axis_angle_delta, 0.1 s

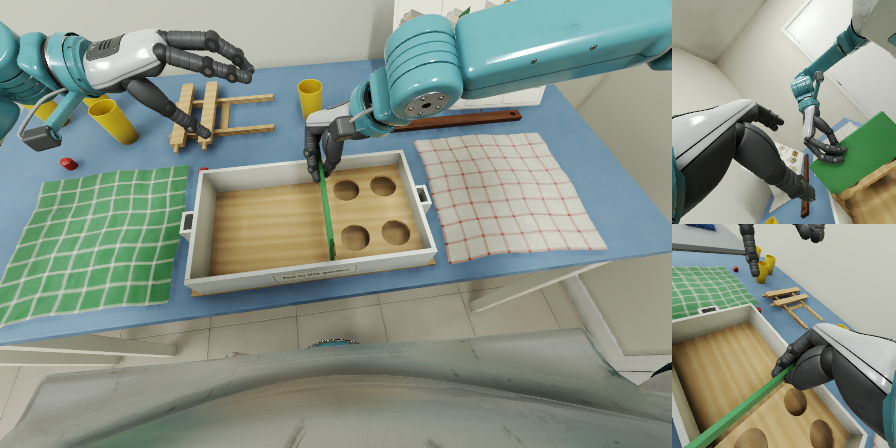R 425 2 143, -25 24 -94, 87 49 -11, 0, tips -2 49 119, 20 41 119, 7 60 127. L 468 125 251, 4 -71 -71, -4 71 -71, 96, tips 15 12 123, 21 -106 124, 4 -107 125. Base. Camera 146 -5 488, 47 -4 -88, -8 -100 0

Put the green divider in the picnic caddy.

right position: 0.0 0.0 -0.4; thumb: 2.0 2.3 -1.1; index: -0.1 -0.5 -0.3; middle: -0.2 -1.6 -0.8
left thumb: 0.0 0.1 0.0; index: 0.0 0.0 0.0; middle: 0.0 0.0 0.0
base: 0.0 0.0 0.0
